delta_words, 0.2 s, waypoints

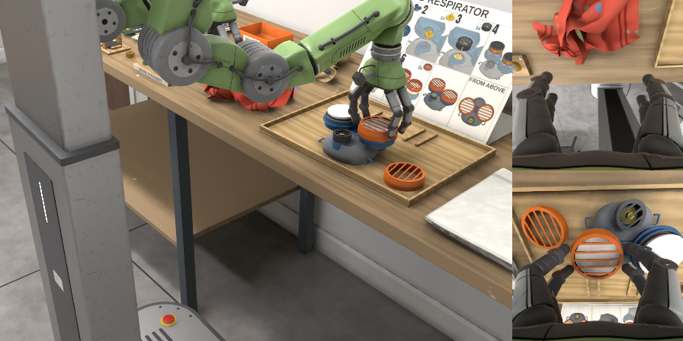R 267 625 1267, 0 100 0, -67 0 74, 79, tips 19 -48 147, 18 48 147, -18 47 147, -18 -48 147. L -89 569 1526, 0 100 0, 61 0 -79, 126, tips 18 74 147, 18 -74 147, -18 -74 147, -18 74 147. Base. Camera 716, 0 51 86, 100 0 0

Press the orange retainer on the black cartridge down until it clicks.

R up 10 near 1 open 1i500500500m500500500r500499500 L right 0 B500500500
